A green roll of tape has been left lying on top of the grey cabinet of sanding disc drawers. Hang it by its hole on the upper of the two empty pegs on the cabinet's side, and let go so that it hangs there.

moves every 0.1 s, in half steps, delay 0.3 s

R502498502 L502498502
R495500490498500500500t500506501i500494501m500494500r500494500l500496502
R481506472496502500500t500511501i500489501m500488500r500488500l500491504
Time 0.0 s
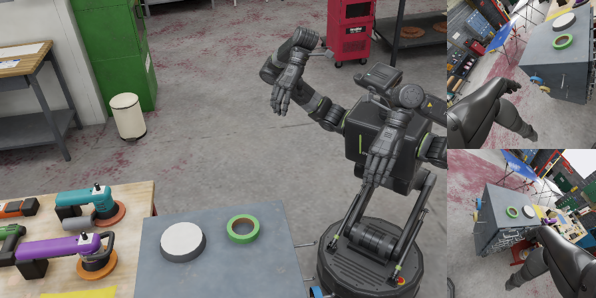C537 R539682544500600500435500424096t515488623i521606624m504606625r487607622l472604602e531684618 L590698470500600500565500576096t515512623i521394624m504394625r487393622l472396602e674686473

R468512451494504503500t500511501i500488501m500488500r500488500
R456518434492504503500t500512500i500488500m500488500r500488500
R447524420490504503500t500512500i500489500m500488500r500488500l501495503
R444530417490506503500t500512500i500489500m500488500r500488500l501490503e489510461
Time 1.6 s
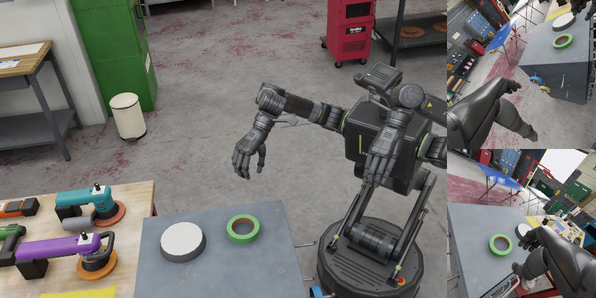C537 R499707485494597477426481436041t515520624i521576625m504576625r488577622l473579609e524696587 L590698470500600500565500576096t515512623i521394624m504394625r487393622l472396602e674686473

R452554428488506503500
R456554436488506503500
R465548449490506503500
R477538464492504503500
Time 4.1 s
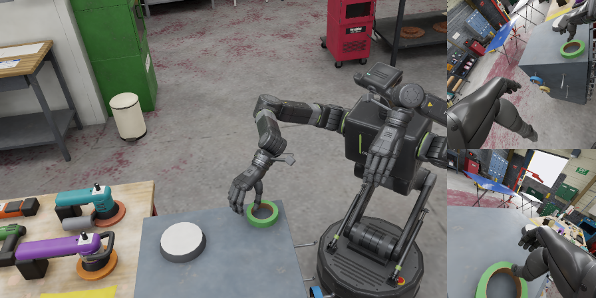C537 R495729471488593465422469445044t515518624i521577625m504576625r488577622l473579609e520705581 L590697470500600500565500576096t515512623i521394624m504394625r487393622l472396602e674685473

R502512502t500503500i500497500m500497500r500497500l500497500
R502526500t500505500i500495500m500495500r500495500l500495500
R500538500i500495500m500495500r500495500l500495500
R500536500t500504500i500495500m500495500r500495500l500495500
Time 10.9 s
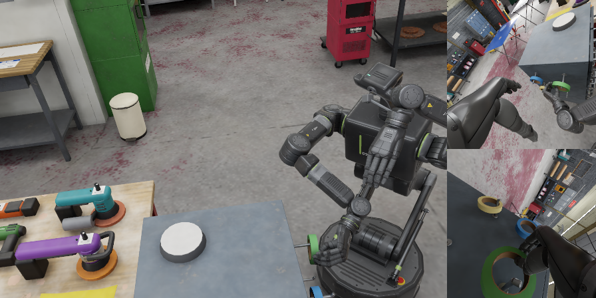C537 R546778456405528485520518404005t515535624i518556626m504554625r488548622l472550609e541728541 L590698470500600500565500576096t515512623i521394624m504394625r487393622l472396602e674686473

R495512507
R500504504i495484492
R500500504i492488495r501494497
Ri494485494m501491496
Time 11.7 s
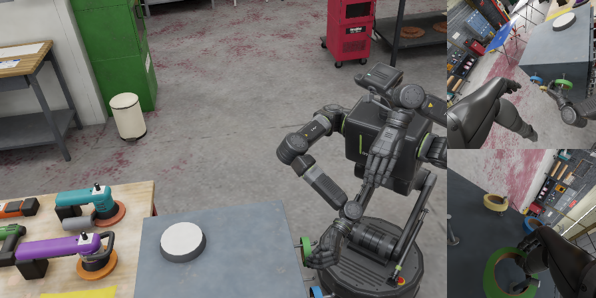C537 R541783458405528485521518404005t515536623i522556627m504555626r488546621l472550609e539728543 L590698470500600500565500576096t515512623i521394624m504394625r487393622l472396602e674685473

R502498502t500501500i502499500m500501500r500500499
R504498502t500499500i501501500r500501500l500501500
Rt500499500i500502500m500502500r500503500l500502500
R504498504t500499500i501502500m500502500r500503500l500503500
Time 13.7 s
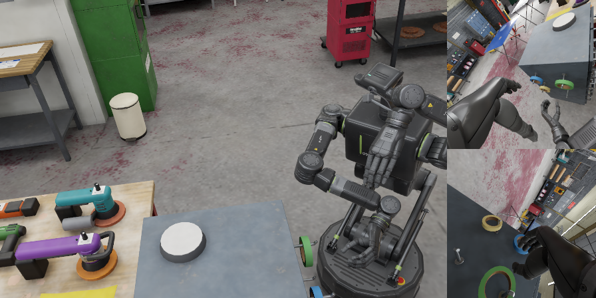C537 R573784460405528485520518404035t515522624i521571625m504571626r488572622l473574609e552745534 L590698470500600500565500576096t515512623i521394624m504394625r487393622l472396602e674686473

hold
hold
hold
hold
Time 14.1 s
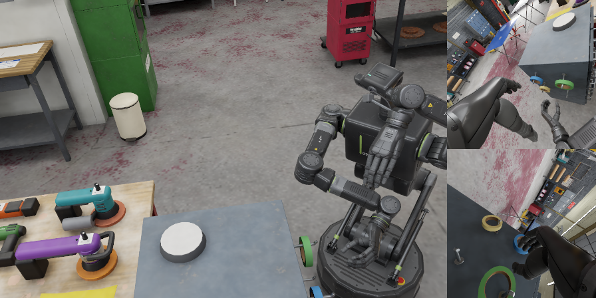C537 R573784460405528485521518404035t515522624i521571625m504571626r488572622l473574609e552745534 L590698470500600500565500576096t515512623i521394624m504394625r487393622l472396602e674686473

hold
hold
hold
hold
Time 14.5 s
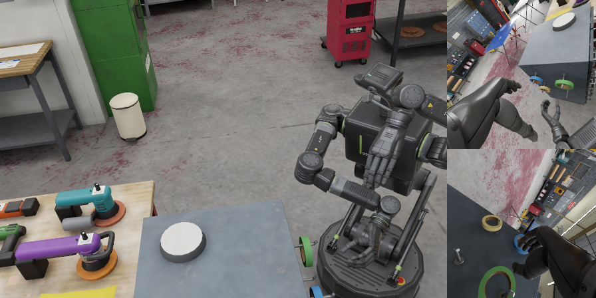C537 R573784460405528485521518404035t515522624i521571625m504571626r488572622l473574609e552745533 L590698470500600500565500576096t515512623i521394624m504394625r487393622l472396602e674686473

done
